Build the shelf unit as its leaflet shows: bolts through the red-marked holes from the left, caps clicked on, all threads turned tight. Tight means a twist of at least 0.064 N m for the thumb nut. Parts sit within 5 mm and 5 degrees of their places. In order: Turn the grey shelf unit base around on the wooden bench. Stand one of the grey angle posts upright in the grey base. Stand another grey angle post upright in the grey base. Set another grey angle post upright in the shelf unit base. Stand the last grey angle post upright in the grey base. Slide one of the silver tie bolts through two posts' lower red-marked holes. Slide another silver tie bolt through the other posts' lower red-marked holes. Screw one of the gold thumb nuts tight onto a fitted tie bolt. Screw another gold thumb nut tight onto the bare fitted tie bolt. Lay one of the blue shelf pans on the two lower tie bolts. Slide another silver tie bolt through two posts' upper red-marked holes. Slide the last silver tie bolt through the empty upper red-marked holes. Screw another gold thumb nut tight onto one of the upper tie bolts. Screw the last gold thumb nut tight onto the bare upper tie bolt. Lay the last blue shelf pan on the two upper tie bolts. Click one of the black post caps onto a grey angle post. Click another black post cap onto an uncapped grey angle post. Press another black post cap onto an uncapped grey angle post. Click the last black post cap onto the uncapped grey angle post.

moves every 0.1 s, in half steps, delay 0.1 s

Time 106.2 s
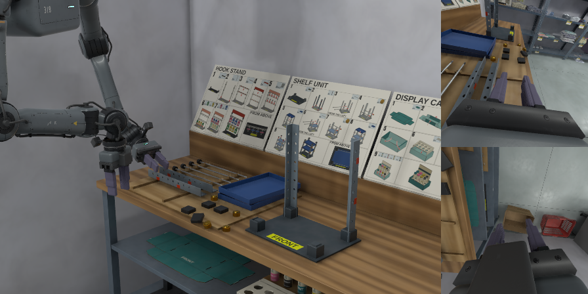C517 R424657662503600498451500413048e362585599 L449663739559534427422500437032e387560783

B499501501
B497510505
B493524512
B489536519
L498500508 B487541522
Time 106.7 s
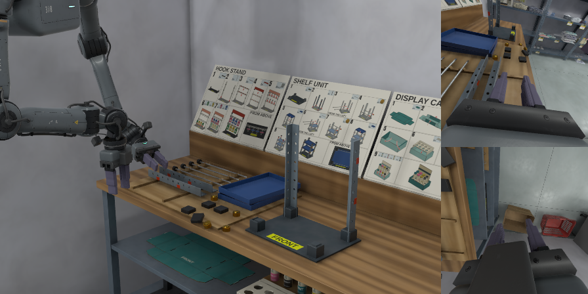C517 R424657667503600498452500412048e363585604 L448664744560534428423500436032e385560788

B488537520
B492525514
hold
hold
hold
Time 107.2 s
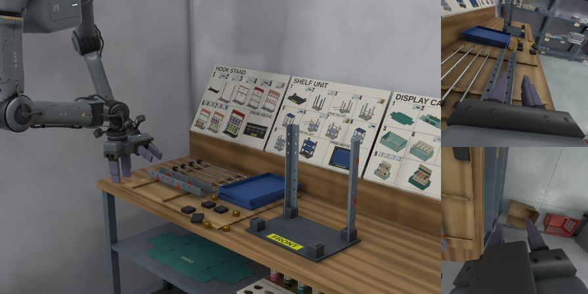C517 R421657689503600499458500409048e365585620 L440663767564534432427500431032e375560805

hold
hold
hold
L500512500
L500524500
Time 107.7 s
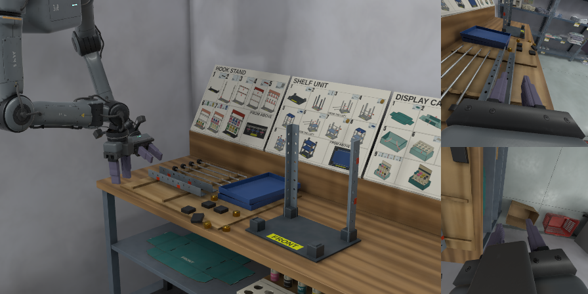C517 R422657687503600499457500410048e365585620 L441664765564534432427500431032e376560805

L499528497
L501526498
L500516500
hold
hold
